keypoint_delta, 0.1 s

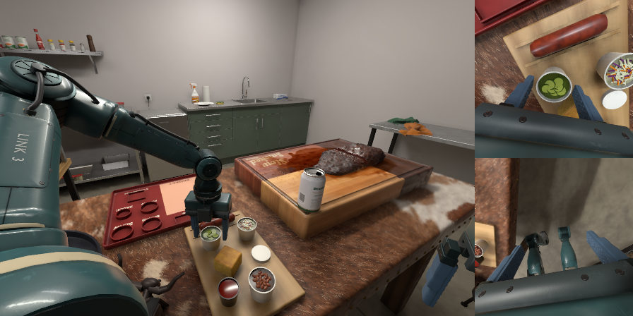R 303 265 129, 0 100 0, 80 0 -61, 110. L -73 399 409, 0 100 0, 99 0 -13, 69. Base. Camera 454, 0 39 92, 100 0 0

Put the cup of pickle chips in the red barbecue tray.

R500500500 L500509500500500500500500500 B500500500
